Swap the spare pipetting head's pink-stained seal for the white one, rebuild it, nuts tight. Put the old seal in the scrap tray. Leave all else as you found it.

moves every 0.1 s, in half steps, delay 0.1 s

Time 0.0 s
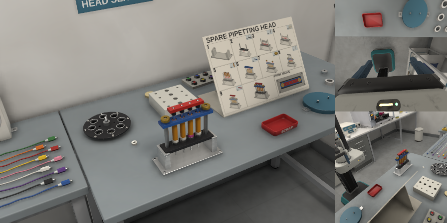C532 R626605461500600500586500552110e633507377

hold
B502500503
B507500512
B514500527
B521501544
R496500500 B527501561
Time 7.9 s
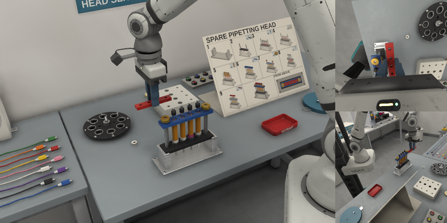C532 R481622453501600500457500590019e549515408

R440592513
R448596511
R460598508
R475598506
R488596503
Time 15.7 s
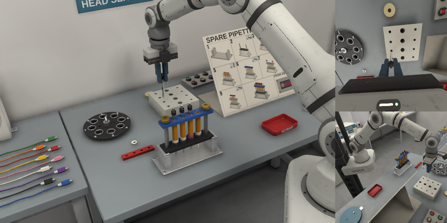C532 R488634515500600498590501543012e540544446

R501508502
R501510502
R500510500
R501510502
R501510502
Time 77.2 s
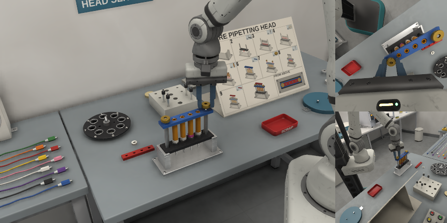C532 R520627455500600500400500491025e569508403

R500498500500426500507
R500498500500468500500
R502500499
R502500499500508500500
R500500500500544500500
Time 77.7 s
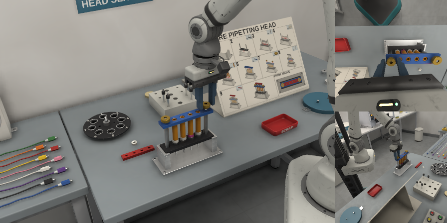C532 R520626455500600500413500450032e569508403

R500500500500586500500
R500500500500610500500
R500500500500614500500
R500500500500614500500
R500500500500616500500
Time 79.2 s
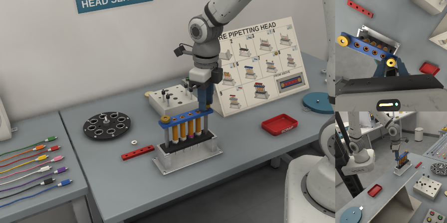C532 R520626455501600500563500578032e569508403

R502500499500614500500
R500500500500608500500
R500500500500572500500
R500500500
hold
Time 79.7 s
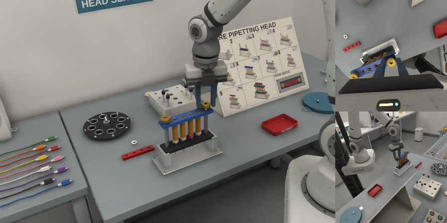C532 R520626455501600500600499509032e568508403

R500498500501500502488
hold
hold
R500500500
hold
R500500500500500500493
R500500500500500500504
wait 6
R500502500
hold
hold
R500502500500456500500
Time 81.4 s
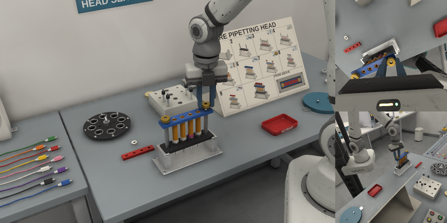C532 R520626455500600500600500508024e569508403

R500502500500412500500
R500502500500386500500
R500502500500384500500
R500502500500384500500
R500502500500384500500
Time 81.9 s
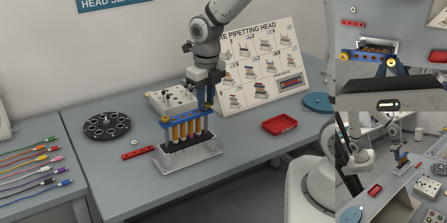C532 R520626455500600500573500568024e569508403

R500502500500384500500
R500502500502384499500
R500502500502382499500
R500502500500382500500
R500502500500384500500
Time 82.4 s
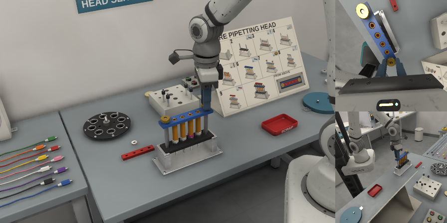C532 R520626455500600500482500598024e569508403

R500502500502384499500
R500502500502384499500
R500502500500384500500
R502500499500384500500
R502498499500382500500
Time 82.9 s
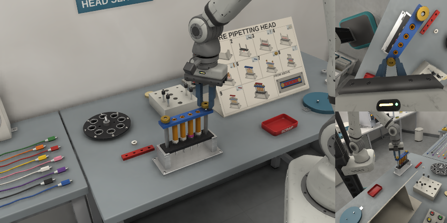C532 R520626455500600500408500539024e569508403

R500498500500382500500
R500496500500390500500
R500498500500428500500
R500498500
hold
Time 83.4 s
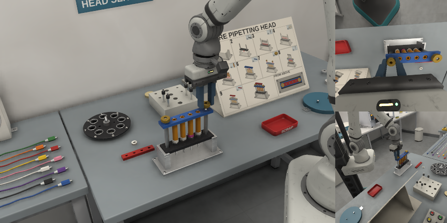C532 R520626455500600500413500451024e569508403

hold
R502478499
R504460500500502500500
R510456501500514500500
R517470501500532500500
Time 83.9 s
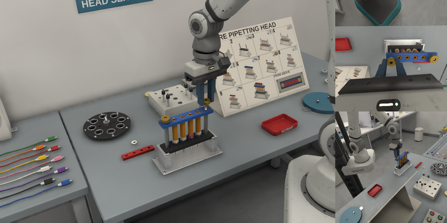C532 R521622455500600500413500450024e571507401

R520486502500560500500
R523500500500582500500
R526514500500600500500
R532524502500608500500
R535528500500612500500
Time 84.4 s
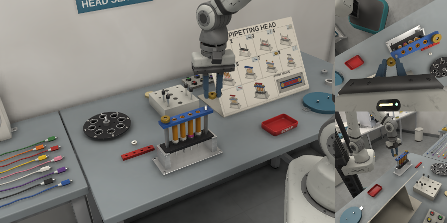C532 R526619455500600500400500502024e575506398

R538528500500612500500
R538530500500612500500
R538530500500614500500
R536530501500614500500
R536530501500614500500
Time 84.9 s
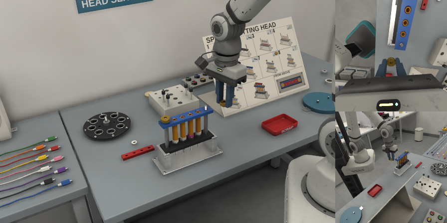C532 R535627456500600500446500584024e576506399

R537530499499612498500
R535528500500612500500
R535530500500614500500
R533532501500614500500
R529532501500608500500
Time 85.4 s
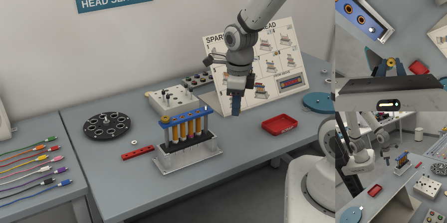C532 R544634456500600500540500592024e576507402

R522534501500598500500
R521550499500568500500
R519572500500536500500
R513590502500512500500
R506596501500504500500
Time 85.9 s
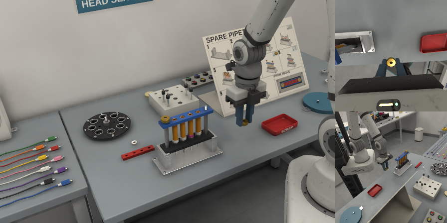C532 R550646456500600500589500545024e573509411

R502586499
R500570500
R500544500
R500524500500500500510
R500508500500500500509
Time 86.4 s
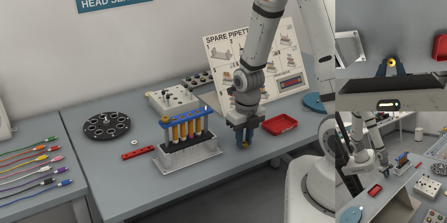C532 R550666456500600500590500543024e564519430

hold
hold
hold
hold
hold
R500474500
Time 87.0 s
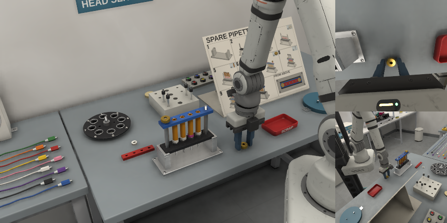C532 R550667456500600500590500543033e563520431

R500448500
R500416500
R499400498
R490390499
R481390495500504500500
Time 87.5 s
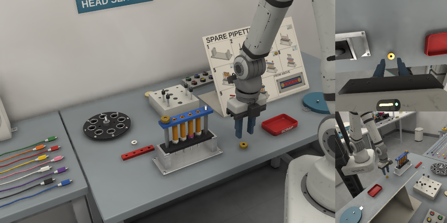C532 R550652456500600500590500543033e570512417

R465400493500526500500
R452410487498554501500
R434420484498582501500
R421426483498598501503
R407436479500606500500
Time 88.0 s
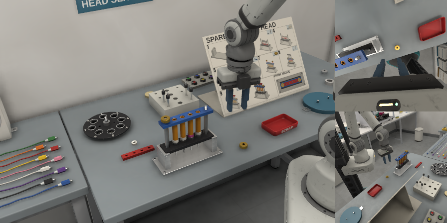C532 R541628454500600500599500512033e578505397

R402446478500608500500
R398462476501610502500
R398476476499612503500
R398492476499614503500
R399502478498614501500
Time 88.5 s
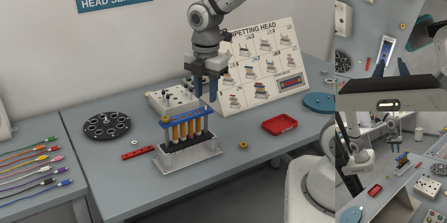C532 R517616447501600501569500427036e574506395

R401512476498610501500
R407516479498602501503
R428524483499582503500
R450532488501558502500
R475542494501532502500
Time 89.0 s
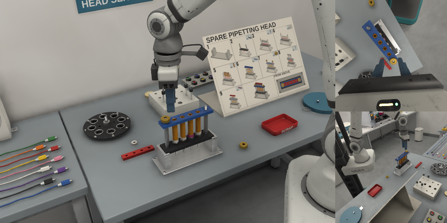C532 R494618442501600500487500401039e560509400

R489548497
R497538499
R500522500500500500478
hold
hold
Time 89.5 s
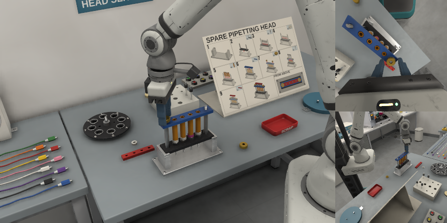C532 R490627441500600500473500404039e554512403

hold
hold
hold
hold
R500500500500500500490
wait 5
R500500500500454500500
R500500500500408500500
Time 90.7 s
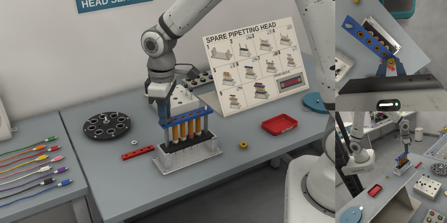C532 R491628441500600500473500404024e553512403

R500500500500382500500
R500500500500380500500
R501500502500380500500
R501500502500380500500
R501500502500380500500
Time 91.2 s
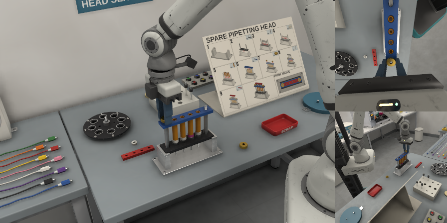C532 R491628441500600500560500420024e553512403

R500500500500380500500
R500500500500380500500
R500500500500380500500
R500500500500380500500
R500500500500380500500
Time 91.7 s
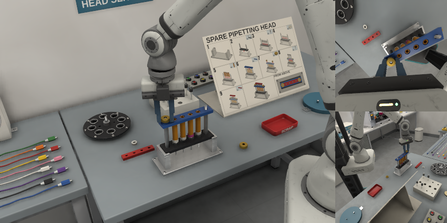C532 R491628441500600500599500510024e554512403

R500500500500380500500
R498500501500380500500
R498500501500380500500
R498500501500380500500
R500500500501380502500
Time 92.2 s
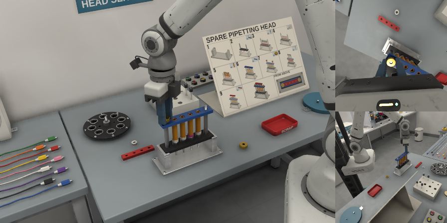C532 R491628441500600499542500591024e553512403

R499500498501380502500
R499500498500380500500
R499500498500380500500
R500500500500382500500
R500500500501382502500
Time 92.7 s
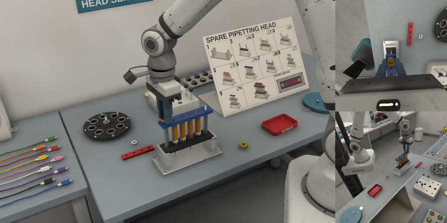C532 R491628441500600499443501582024e554512403

R500500500500380500500
R500500500500380500500
R500500500500380500500
R502500499501380502500
R502500499501380502500
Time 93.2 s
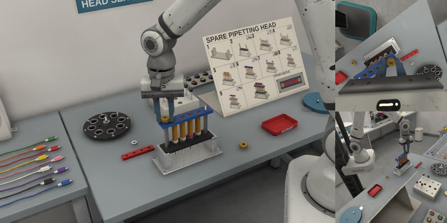C532 R491628441501600500400501494024e553512403

R502500499500388500510
R500500500500426500508
hold
hold
R500500500500508500500
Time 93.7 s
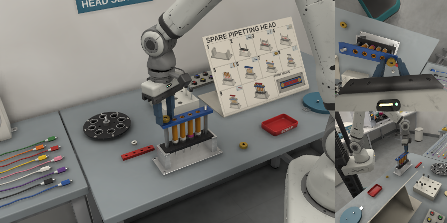C532 R491628441500600500431500428032e553512403

R500500500500546500500
R500500500500588500500
R502498499500614500500
R502498499500620500500
R500500500500620500500
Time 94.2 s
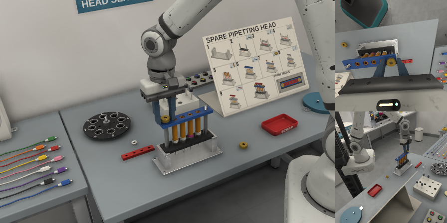C532 R491628441500600500405500470032e553512403

R500500500500620500500
R500500500500620500500
R500500500500622500500
R500500500500620500500
R500500500500620500500
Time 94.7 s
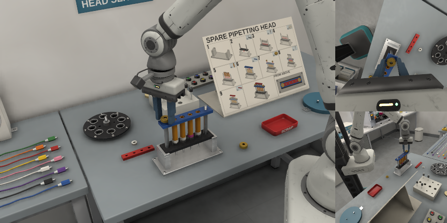C532 R491628441500600500426500567032e554512403

R500498500500620500500
R500498500500620500500
R500500500500620500500
R500500500500620500500
R500500500500622500500
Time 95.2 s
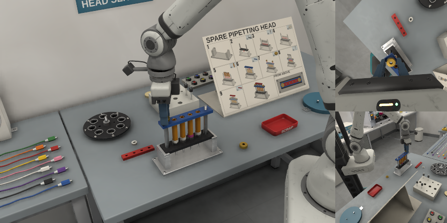C532 R491627441501600500520500598032e553512403

R500500500500622500500
R500500500500620500500
R500500500501620502500
R501500502501620502500
R502500499498620501500
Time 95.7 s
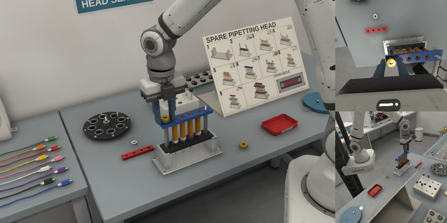C532 R490628441501600500595499532032e553512403

R500498500498620501500
R500498500500620500500
R500500500500620500500
R500500500500620500500
R500500500500620500500
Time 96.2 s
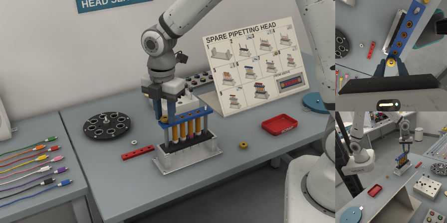C532 R491627441500600500576500435032e554512403

R500500500500620500500
R502500499500620500500
R500500500500614500500
R500498500500576500500
hold
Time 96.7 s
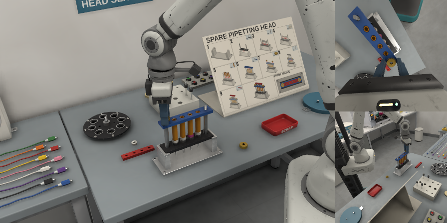C532 R491628441500600500483500401032e554512403

hold
R500500500500500500488
hold
hold
hold
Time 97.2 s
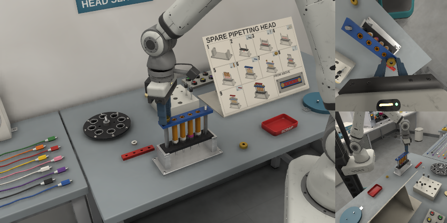C532 R491627441500600500469500405025e554512403

R500500500500500500492
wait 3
R500500500500454500500
R500500500500406500500
R500500500500380500500
R500500500500380500500
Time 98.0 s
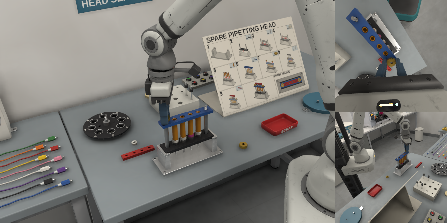C532 R491627441500600500499500400025e553512403

R500500500500380500500
R500500500500380500500
R501500502500380500500
R501500502500380500500
R501500502500380500500
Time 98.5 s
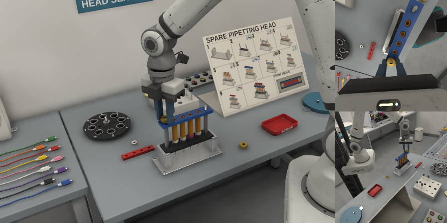C532 R491627441500600500585500448025e554512403

R500500500500380500500
R500500500500380500500
R500500500500378500500
R500500500500378500500
R500500500500380500500
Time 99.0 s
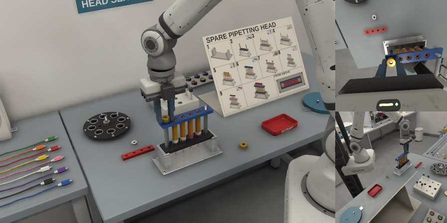C532 R491627441500600500588500547025e554512403

R500500500500380500500
R500500500500380500500
R500500500500380500500
R500500500500380500500
R500500500500380500500
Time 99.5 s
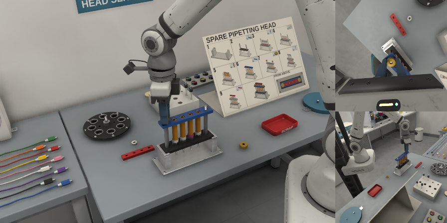C532 R491627441500600500504500600025e554512403

R500500500500378500500
R500500500500378500500
R500500500500380500500
R500500500500380500500
R500500500500380500500
